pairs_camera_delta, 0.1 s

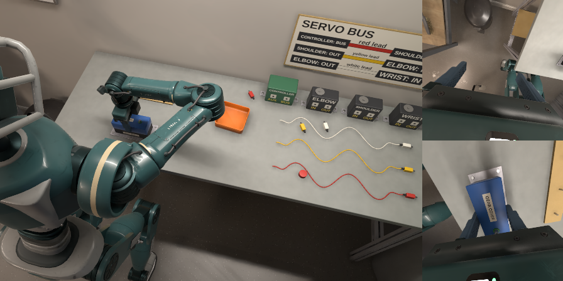R -287 -69 1149, -2 49 87, 23 -84 48, 55. L -752 -248 1007, -1 49 87, 97 22 -11, 110. Base. Camera 1031, 1 -50 -87

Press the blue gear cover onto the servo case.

R: position x=+0 y=+0 z=+0 grip=+12 | L: position x=+0 y=+0 z=+0
